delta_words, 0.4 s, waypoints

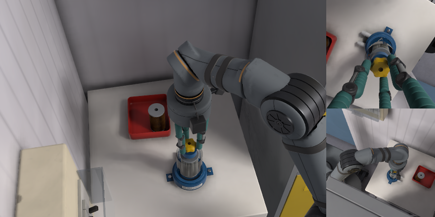R 18 916 586, 0 100 0, 97 0 -23, 36. Camera 1089, -4 79 61, 100 5 0

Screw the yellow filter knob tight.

R right 0 cw 36 close 36
